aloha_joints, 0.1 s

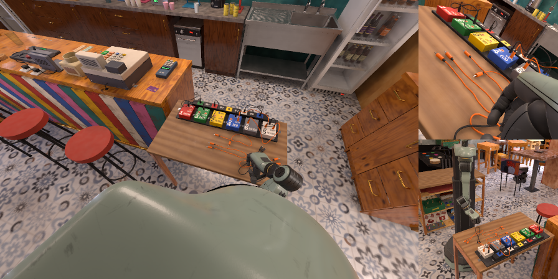R joints 15 -3 133 37 -108 -34, 432 45 77, -9 12 -99, 76 65 1, 6, tips 22 39 129, 24 74 130, 8 52 90, -13 48 80. Torso joints 625. Base. Head 38 57. Camera 86 43 772, 44 34 -83, 61 -79 0
[0.257, -0.060, 2.324, 0.640, -1.882, -0.596, 0.05, 0.022, 0.039, 0.129, 0.024, 0.074, 0.130, 0.008, 0.052, 0.090, -0.013, 0.048, 0.080, 0.625, 0.000, 0.000, 0.000, 0.655, 0.988]

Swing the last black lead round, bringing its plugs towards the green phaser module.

[0.319, -0.064, 2.312, 0.660, -1.898, -0.603, 0.05, 0.023, 0.038, 0.129, 0.024, 0.074, 0.130, 0.008, 0.052, 0.090, -0.013, 0.048, 0.080, 0.625, 0.000, 0.000, 0.000, 0.653, 0.988]
